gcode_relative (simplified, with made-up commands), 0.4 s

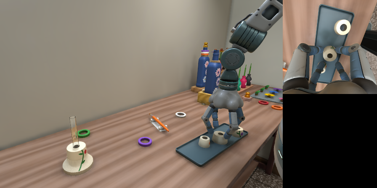R 320 -123 52, 0 0 -100, -60 80 0, 59, tips 0 -39 157, 38 0 157, 0 38 157, -38 0 157. Base. Camera 260 538 379, 50 -81 -30, -85 -53 0

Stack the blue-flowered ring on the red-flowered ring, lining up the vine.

G91 G1 X0.0 Y-0.2 Z-18.2 A0.0 B0.0 C0.0 S58.8
M100 (thumb) 0.0 -1.0 0.5
M100 (index) 3.2 0.0 0.8
M100 (middle) 0.0 1.8 0.6
M100 (ring) -3.1 0.0 0.3
